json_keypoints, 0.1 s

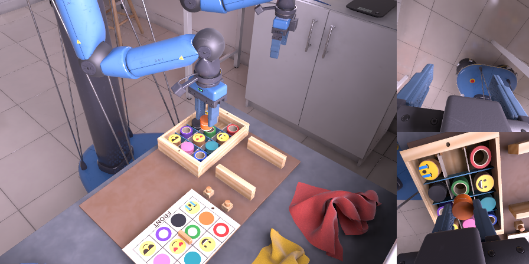R 410 -161 860, 0 -1 -100, 94 -33 0, 35. L 481 300 855, 0 0 -100, 0 -100 0, 94. Base. Camera 702 -820 1490, -31 65 -69, 90 43 0
{"right": {"points": [410.3, -160.6, 979.9, 384.1, -152.5, 859.9, 435.7, -170.3, 859.9]}, "left": {"points": [480.7, 300.0, 975.2, 480.7, 243.1, 855.1, 480.7, 357.1, 855.3]}, "base": [0.0, 0.0, 0.000]}

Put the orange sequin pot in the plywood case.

{"right": {"points": [424.1, -115.2, 978.0, 399.2, -106.2, 858.1, 448.5, -123.3, 857.9]}, "left": {"points": [480.7, 300.3, 975.1, 480.7, 243.3, 855.1, 480.7, 357.3, 855.1]}}
